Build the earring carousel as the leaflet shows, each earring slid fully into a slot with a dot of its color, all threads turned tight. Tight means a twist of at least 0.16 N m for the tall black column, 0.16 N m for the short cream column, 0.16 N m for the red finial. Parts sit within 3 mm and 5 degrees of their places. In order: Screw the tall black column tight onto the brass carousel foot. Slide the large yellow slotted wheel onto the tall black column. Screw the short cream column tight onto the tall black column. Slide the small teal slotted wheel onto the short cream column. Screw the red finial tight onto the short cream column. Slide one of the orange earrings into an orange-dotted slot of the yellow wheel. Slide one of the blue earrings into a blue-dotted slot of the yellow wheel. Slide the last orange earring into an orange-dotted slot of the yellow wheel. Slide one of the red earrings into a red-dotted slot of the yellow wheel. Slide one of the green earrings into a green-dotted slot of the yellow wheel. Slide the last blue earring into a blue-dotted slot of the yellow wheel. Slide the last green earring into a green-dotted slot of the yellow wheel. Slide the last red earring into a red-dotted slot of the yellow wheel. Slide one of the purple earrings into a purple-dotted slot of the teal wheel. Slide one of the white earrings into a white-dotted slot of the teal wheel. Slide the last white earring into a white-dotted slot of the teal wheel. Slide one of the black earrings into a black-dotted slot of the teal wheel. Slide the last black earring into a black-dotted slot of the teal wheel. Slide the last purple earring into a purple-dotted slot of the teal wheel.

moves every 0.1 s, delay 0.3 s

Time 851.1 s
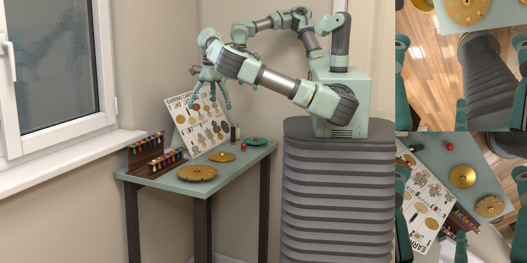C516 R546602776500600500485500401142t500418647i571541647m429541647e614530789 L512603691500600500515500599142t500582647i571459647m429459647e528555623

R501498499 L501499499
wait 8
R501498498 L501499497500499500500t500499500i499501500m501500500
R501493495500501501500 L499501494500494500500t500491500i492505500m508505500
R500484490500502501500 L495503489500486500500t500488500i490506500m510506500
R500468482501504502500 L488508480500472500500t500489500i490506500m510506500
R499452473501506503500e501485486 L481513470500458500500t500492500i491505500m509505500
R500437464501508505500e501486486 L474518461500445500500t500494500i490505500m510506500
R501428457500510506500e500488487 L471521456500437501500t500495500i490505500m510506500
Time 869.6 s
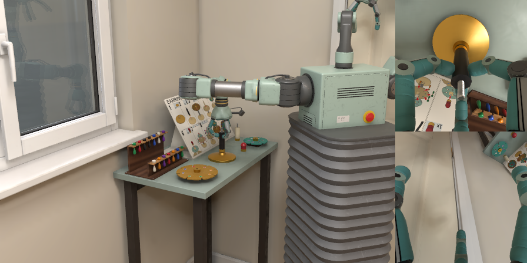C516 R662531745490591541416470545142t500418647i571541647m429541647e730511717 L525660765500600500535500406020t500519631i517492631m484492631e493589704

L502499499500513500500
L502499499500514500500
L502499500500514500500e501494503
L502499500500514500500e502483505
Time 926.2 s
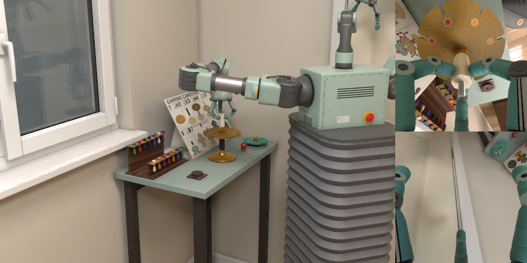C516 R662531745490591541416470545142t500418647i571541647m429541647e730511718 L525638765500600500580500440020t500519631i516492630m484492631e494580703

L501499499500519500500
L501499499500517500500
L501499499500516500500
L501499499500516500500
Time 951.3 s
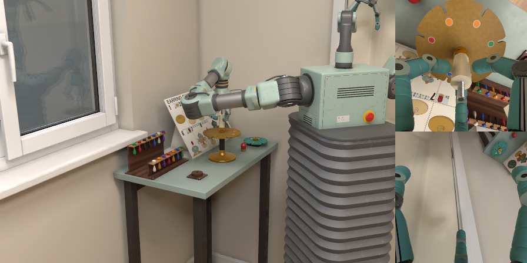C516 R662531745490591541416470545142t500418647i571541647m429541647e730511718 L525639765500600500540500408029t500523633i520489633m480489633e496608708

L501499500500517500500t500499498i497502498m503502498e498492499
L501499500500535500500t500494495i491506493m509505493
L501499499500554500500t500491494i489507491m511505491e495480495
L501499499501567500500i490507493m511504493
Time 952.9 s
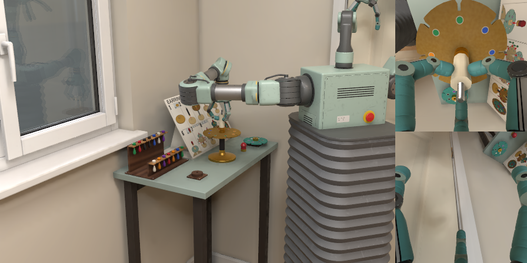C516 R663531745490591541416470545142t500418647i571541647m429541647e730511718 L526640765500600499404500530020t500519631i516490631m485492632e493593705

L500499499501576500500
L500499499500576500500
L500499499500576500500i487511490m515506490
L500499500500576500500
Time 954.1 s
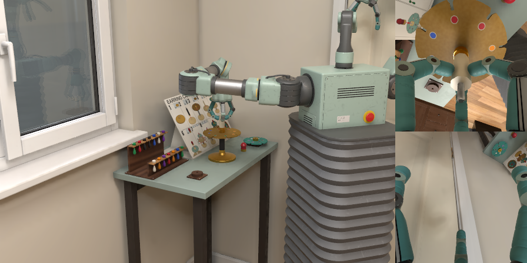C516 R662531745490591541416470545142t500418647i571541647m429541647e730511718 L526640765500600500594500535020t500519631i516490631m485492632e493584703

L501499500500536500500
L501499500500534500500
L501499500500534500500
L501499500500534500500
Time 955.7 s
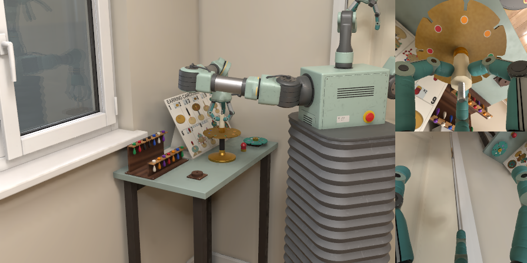C516 R662531745490591541416470545142t500418647i571541647m429541647e730511718 L525640765501600500574500433020t500519632i515490632m484493632e493581703

Lt500502500i502499500m498499500
Lt500503500i503499500m497498500
Lt500504500i504499500m497497500
Lt500507500i507497500m494495500
Lt500505500m495495500
Li504499501m496496501
Li502500501
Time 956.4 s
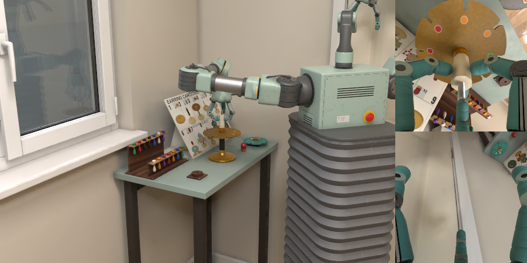C516 R662531745490591541416470545142t500418647i571541647m429541647e730511718 L525640765501600500574499433028t500523632i519488632m480491632e493581703

hold
Lt500500501m500499500
hold
L501493499
L501486499
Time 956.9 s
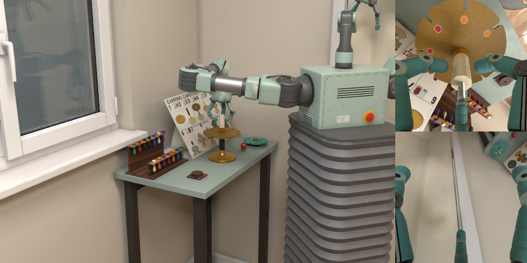C516 R662531745490591541416470545142t500418647i571541647m429541647e730511718 L525640765501600500574500433039t500528633i524486633m476486633e493581703

L502475500
L502467500
L503462501
L504461503500498501500
L509469511500494501500
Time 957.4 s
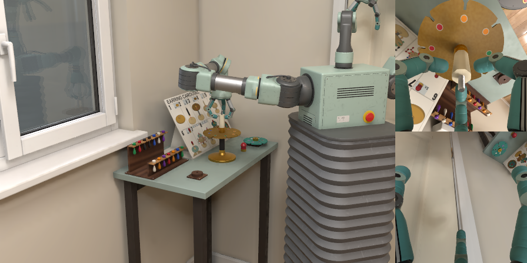C516 R662531745490591541416470545142t500418647i571541647m429541647e730511718 L525634765501600500574500433039t500527633i524486633m476486633e494579703

L515481520500489501500
L525500533500481501500
L533516543500474500500
L540530550500466500500
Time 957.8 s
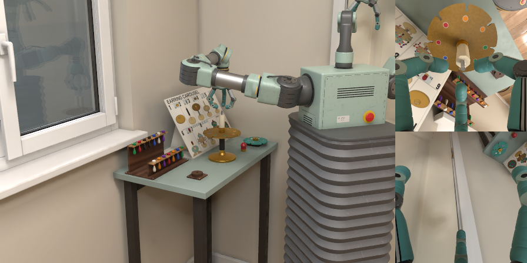C516 R662531744490591541416470545142t500418647i571541647m429541647e730511718 L527624768500600500577500436039t500527633i524486633m476486633e495574706

L544539553500461500500
L547545551500457500500
L548549549501455500500
L548551547501454500500
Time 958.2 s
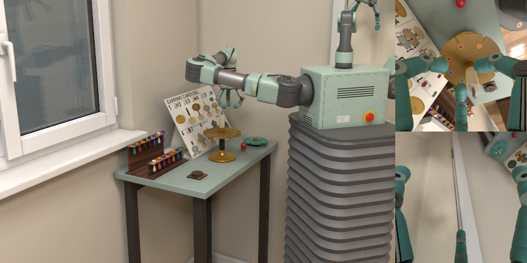C516 R662531745490591541416470545142t500418647i571541647m429541647e730511718 L538631783500600499593500464039t500527633i524486633m476486633e502577723

L548553547501454500500
L547554546501454500500
L546554544501456500500
L540553538501461500500
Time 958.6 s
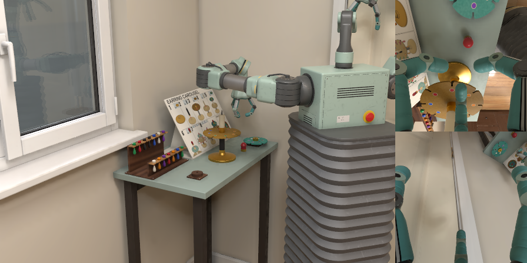C516 R663531745490591541416470545142t500418647i571541647m429541647e730511718 L553647799500600499599500513039t500527633i524486633m476486633e513588741

L533549531501468500500
L522541520501478500500
L513530511501487500500
L505517504501494500500
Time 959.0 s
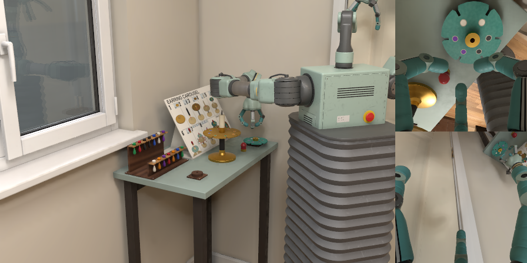C516 R663531745490591541416470545142t500418647i571541647m429541647e730511718 L567665812500600499584501555039t500527633i524486633m476486633e528601754

hold
L500502500
hold
hold
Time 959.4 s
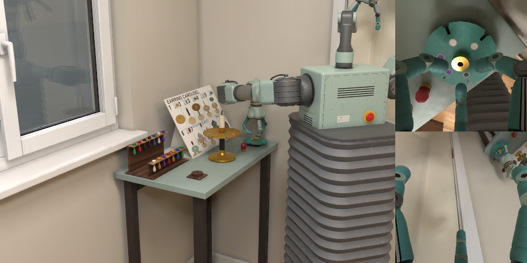C516 R663531745490591541416470545142t500418647i571541647m429541647e730511718 L570673815500600499577500564039t500527633i524486633m476486633e532607756

hold
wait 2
L499498498
L498498498
hold
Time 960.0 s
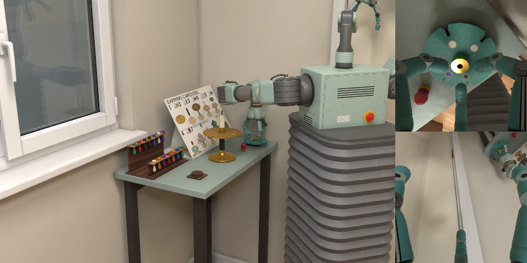C516 R663531745490591541416470545142t500418647i571541647m429541647e730511718 L570673815500600500577500564039t500527633i524486633m476486633e532607756

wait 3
Le502495503
Le502485505
Le502476506
Le503471507
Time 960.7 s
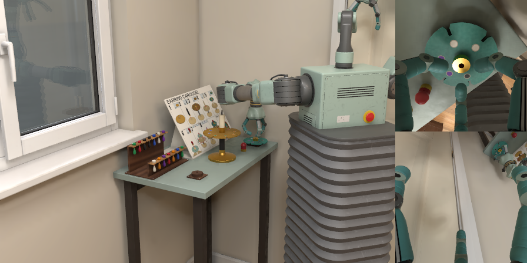C516 R663531745490591541416470545142t500418647i571541647m429541647e730511718 L569673815500600500577500564039t500527633i524486633m476486633e532607756

Le504468506
Le507468508
Le508468508
Le511469507
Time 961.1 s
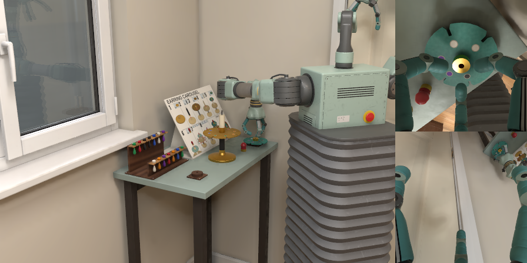C516 R663531745490591541416470545142t500418647i571541647m429541647e730511718 L570673815500600500577500564039t500527633i524486633m476486633e532599757

Le512471507
Le515471508
Le517471508
Le517474507
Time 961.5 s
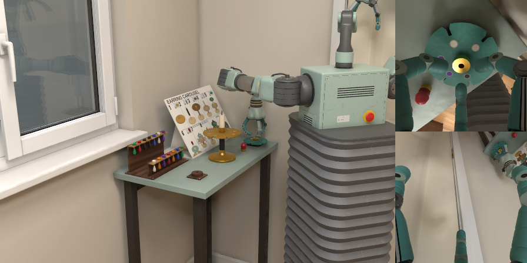C516 R663531745490591541416470545142t500418647i571541647m429541647e730511718 L570673815500600500577500564039t500527633i524486633m476486633e535588759

hold
hold
hold
hold
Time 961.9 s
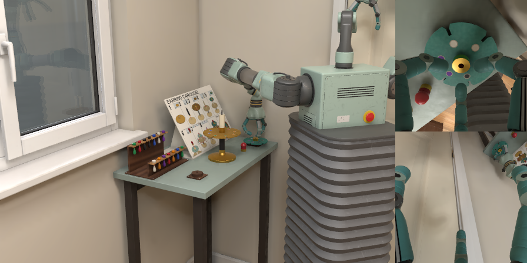C516 R663531745490591541416470545142t500418647i571541647m429541647e730511718 L570673815500600500577500564039t500527633i524486633m476486633e539579761

L500498499500490500500e498507500
L500497499500480500500
L500498498500471500500
L500499498500470500500
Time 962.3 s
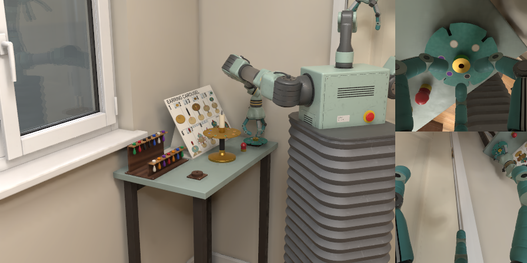C516 R663531745490591541416470545142t500418647i571541647m429541647e730511718 L569673815500600500576500565039t500527633i524486633m476486633e540579761

L500500498500477500500
hold
hold
hold
